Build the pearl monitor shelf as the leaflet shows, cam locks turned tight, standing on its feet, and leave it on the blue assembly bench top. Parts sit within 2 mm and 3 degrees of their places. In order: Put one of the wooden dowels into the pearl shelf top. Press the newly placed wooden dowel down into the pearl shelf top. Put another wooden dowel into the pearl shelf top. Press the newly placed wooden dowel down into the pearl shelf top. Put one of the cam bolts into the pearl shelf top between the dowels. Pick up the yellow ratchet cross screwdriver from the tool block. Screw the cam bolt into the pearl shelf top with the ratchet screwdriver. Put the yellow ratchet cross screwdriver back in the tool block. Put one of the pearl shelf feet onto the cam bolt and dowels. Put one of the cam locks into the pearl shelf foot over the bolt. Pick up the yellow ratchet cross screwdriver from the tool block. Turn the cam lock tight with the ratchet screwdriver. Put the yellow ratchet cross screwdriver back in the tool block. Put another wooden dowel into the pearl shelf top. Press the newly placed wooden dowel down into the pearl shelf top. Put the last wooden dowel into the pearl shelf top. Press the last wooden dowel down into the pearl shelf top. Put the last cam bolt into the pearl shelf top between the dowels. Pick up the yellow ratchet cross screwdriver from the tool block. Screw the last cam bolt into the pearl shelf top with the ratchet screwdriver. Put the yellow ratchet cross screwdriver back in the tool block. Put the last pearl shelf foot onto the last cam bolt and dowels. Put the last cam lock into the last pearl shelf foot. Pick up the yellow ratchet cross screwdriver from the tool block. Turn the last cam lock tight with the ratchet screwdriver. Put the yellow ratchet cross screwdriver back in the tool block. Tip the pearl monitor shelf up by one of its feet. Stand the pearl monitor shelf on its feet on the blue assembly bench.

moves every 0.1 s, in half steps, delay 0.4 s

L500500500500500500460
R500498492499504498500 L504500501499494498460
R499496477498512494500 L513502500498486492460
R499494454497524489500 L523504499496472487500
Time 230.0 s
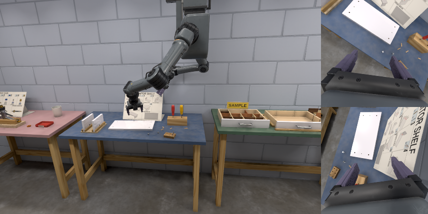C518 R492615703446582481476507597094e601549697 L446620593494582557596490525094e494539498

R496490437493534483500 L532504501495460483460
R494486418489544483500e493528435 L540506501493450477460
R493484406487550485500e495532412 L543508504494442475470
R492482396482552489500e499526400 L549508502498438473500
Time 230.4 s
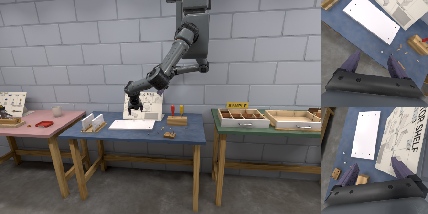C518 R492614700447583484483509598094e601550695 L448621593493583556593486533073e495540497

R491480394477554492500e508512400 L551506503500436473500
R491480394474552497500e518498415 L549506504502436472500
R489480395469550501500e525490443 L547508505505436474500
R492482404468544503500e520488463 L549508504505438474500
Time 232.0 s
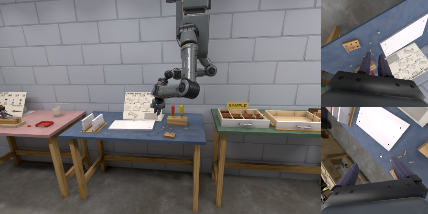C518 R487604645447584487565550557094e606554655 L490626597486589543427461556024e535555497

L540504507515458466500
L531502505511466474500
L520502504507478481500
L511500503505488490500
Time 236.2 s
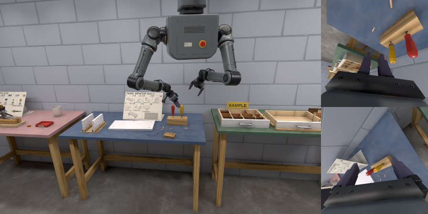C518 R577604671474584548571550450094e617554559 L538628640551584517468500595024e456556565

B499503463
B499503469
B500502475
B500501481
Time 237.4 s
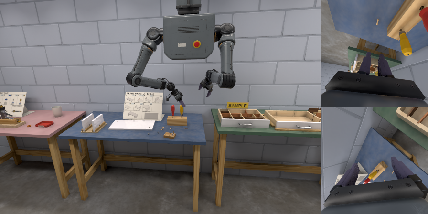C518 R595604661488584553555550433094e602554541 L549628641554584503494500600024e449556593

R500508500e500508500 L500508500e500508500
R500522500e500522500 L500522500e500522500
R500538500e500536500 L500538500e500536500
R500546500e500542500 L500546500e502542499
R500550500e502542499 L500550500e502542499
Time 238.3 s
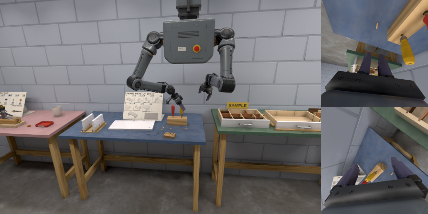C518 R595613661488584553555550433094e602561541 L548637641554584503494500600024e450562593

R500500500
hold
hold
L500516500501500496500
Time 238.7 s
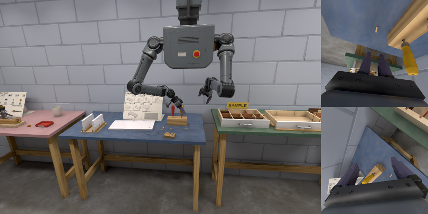C518 R595619661488584553555550433094e602569541 L548643641554584503494500600024e449571593

L501532502500500492500
L502550499500500487500
L504564501501502483500
L502568499503502480500
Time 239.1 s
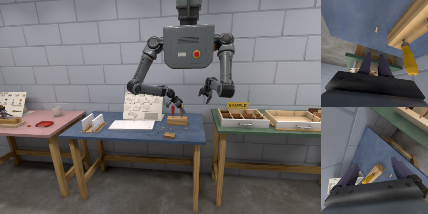C518 R595619661488584553555550433094e602569541 L549643641555584503495500600024e449571593

L502562501503500480500
L502548499500500485500
L500534500500500492500
L498516501501500496500
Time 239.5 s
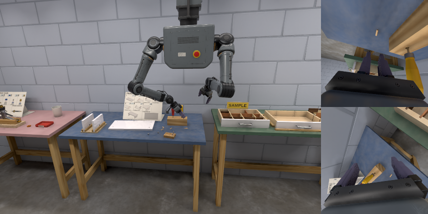C518 R595620661488584553555550433094e602569541 L549655641563577503496500600024e451572594

L500504500
hold
hold
L506512498
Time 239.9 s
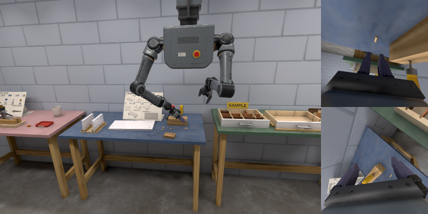C518 R595619661488584553555550433094e602569541 L549665641570571503495500600024e454574596

L510528497
L514542498
L513550500
L511546501
L508536500
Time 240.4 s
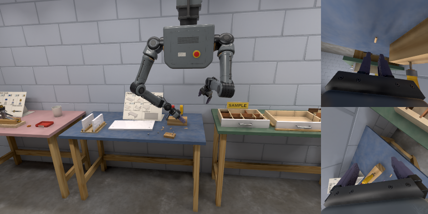C518 R595620661488584553555550433094e602569541 L550666641571571503496500600024e455574596

L504526499
L504518501
L502510499
L500504500
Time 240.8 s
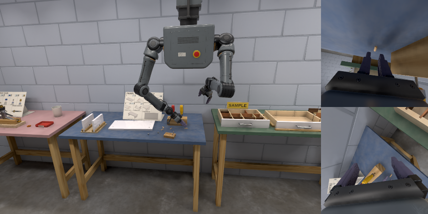C518 R595620661488584553555550433094e602569541 L553676641571570503496500600024e462577600

hold
L500500500498500501476
hold
hold
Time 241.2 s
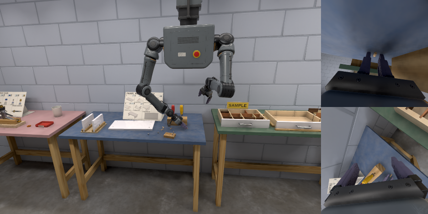C518 R595620661488584553555550433094e602569541 L554680641571570503496500600024e465579601

hold
hold
hold
hold
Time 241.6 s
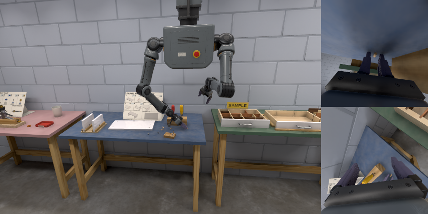C518 R595620661488584553555550433094e602569541 L554680641571571503496501600024e465579602

hold
hold
hold
L498478501
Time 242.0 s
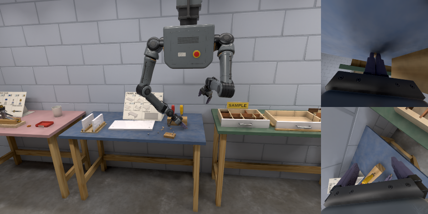C518 R595620661488584553555550433094e602569541 L554680641571571503496501600006e465579602

L494458502503500503500
L467454508509502516500
L439456518515502531500
L406468528521502542500e441468470
L384484531523504549500
L376492531523504548500
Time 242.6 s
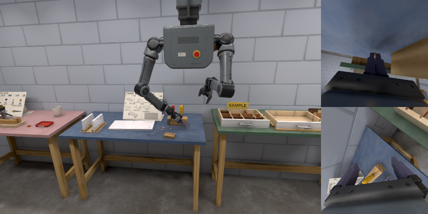C518 R595620661488584553555550433094e602569541 L552674641569573504496499600006e462577600

L372492534520504544500
L372494534517504543500
L372496534514506540500
L374498532511506536500
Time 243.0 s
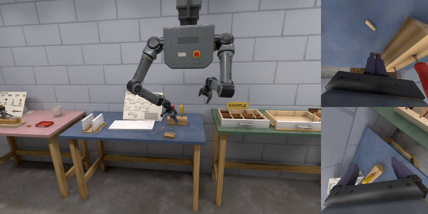C518 R595620661488584553555550433094e602569541 L530668647542589515502482598006e449571594

L372496534510506534500
L374496533510506534500
L374498533508504533500
L376500533505504532500
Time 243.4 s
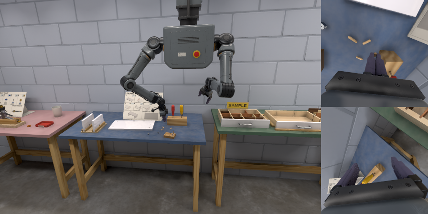C518 R595620661488584553555550433094e602569541 L502667655514596525513473595006e437563596

L378500532505506530500
L378500530505506530500
L376502531504506528500
L378504530502506529500
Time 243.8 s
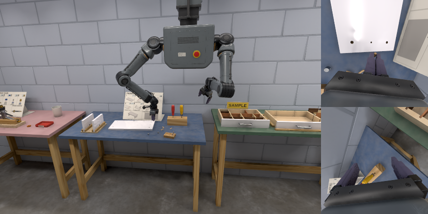C518 R595620661488584553555550433094e602569541 L474666662491595531524471593006e428555601

L378504530500506529500
L379504530500504527500
L378506530500504527500
L379508528498506528500
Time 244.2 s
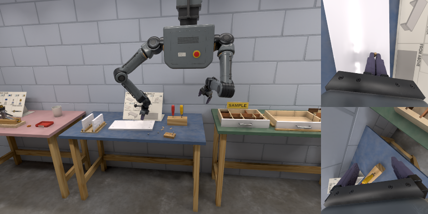C518 R595620661488584553555550433094e602569541 L447666670472589535534475591006e422549606

L381508527496506528500
L387510528494506529500
L399512524493506527500
L426510518494504521500
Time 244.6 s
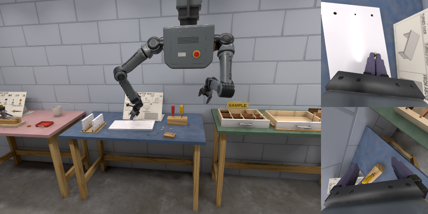C518 R595620661488584553555550433094e602569541 L420668676456582537542483589006e421548611

L453506512496502514500
L478504504
hold
hold
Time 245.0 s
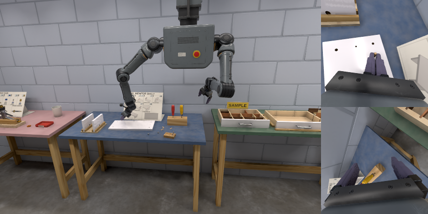C518 R595620661488584553555550433094e602569541 L396670682441573536549496587006e424551617

hold
L500500500
L496500501
L483504507498500501500
L473508514
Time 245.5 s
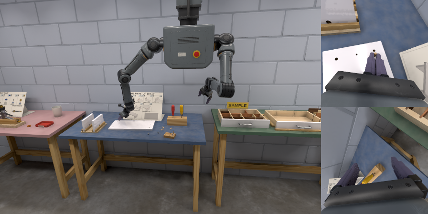C518 R595620661488584553555550433094e602569541 L391671683438570535549500587006e426554619

L475510514
L482514510
L491516505
L499514502
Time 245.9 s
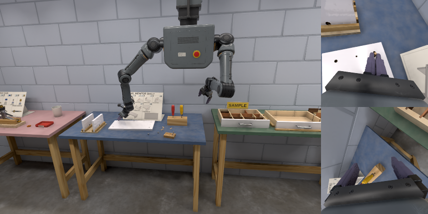C518 R595620661488584553555550433094e602569541 L389671684438571535549500587006e427554620

L500512500
L500512500500500500510
L500506500
hold
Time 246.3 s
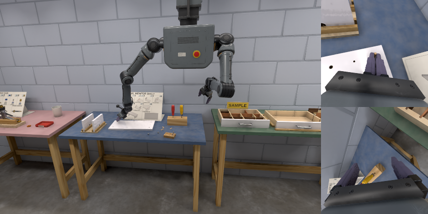C518 R595620661488584553555550433094e602569541 L386674686438571535549500587006e430557622

L500500500
hold
hold
hold
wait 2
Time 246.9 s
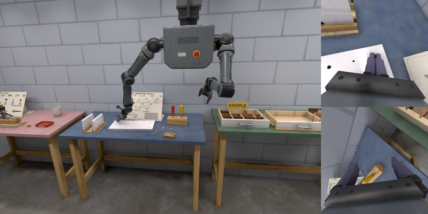C518 R595620661488584553555550433094e602569541 L385676686438571535549500587006e433559623

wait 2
L499480498
L496462499497500497500
L481464499492500486500
L473478500487500477500
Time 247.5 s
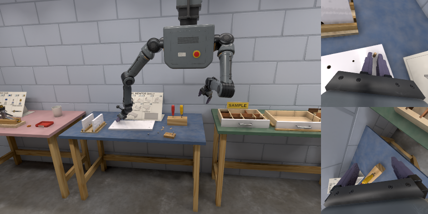C518 R595620661488584553555550433094e602569541 L386676687438571535549500587016e432559623

L474492497487500477500
L482502497490500480500
L493510498
L498514499
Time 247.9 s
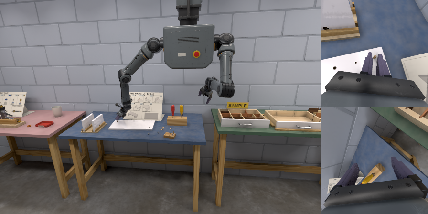C518 R595620661488584553555550433094e602569541 L384670686442574533549501587016e426552621

L501516498
L502516499
L502518499
L502520499
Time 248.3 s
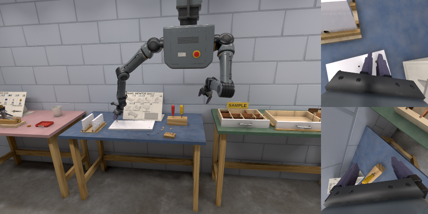C518 R595620661488584553555550433094e602569541 L380670686452584527549500587016e423549623

hold
hold
hold
L501486498498498501500
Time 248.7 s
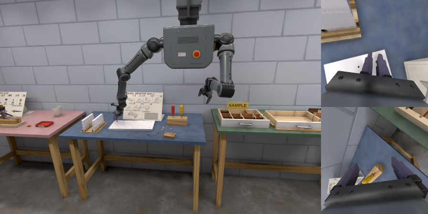C518 R595620661488584553555550433094e602569541 L380671686452584527549500587016e425551624

L507462496499494498508
L531452491507482489500
L563462479515468479500e469460459
L595484467519454471500
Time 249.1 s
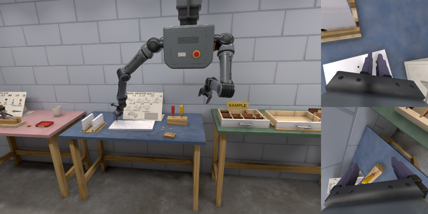C518 R595620661488584553555550433094e602569541 L380672686453584527549500587016e425551624

L611500465522446468500
L617504465524442468500
L614504464522442470500
L614506462522442470500
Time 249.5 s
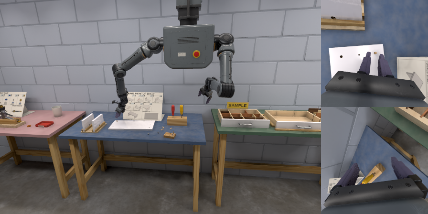C518 R595619661488584553555550433094e602569541 L390663682458587525532489594024e418542618

L616506463522440470500
L615504466523440472500
L615504466523440472500
L614504464524440474500
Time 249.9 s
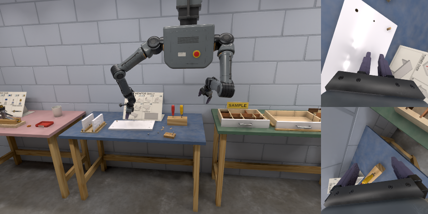C518 R595620661488584553555550433094e602569541 L415664674468592524485470594024e418543607

L615504466522440475500
L615504466524440474500
L611502467526440475500
L612502464524442476500
